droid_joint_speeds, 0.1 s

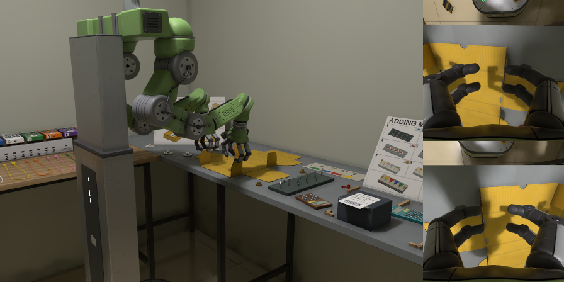R joints -8 -39 92 52 58 -129 -33, 432 -96 70, 1 21 -98, 0 98 21, 39, tips 18 -25 128, 18 30 131, -18 30 131, -18 -24 128. L joints -8 -28 70 71 70 -144 -20, 432 93 69, 1 -21 -98, 1 98 -21, 38, tips 18 24 128, 18 -30 131, -18 -30 131, -18 24 127. Torso joints 687. Base. Camera -642 -1294 510, 61 77 -22, 78 -62 -1

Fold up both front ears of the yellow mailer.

[0.08, -0.02, -0.03, -0.01, 0.35, 0.17, -0.12, 0.67, 0.000, -0.009, 0.005, 0.000, 0.000, 0.000, 0.000, 0.000, 0.000, 0.000, -0.014, 0.006, 0.05, -0.03, -0.05, 0.03, 0.24, 0.24, -0.11, 0.67, 0.000, 0.000, 0.000, 0.000, 0.000, 0.000, 0.000, 0.000, 0.000, 0.000, 0.013, 0.006, -0.001, 0.000, 0.000, 0.00]
